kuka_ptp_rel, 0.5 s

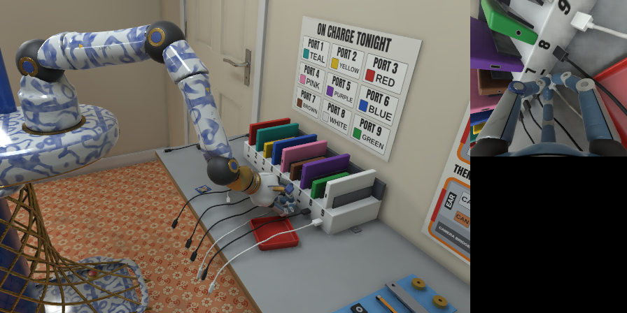R joints 34 72 -25 82 -62 -56 -136, 587 -401 811, 81 0 -59, -59 0 -81, 7, tips 0 -5 145, 14 7 146, -13 6 146. Torso joints 578. Base. Camera 78 -1019 1367, 42 77 -47, 89 -46 4

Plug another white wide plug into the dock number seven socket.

PTP_REL {A1 0.93, A2 0.55, A3 0.83, A4 -0.27, A5 1.27, A6 -1.54, A7 -1.05}
GRIP(0.0)
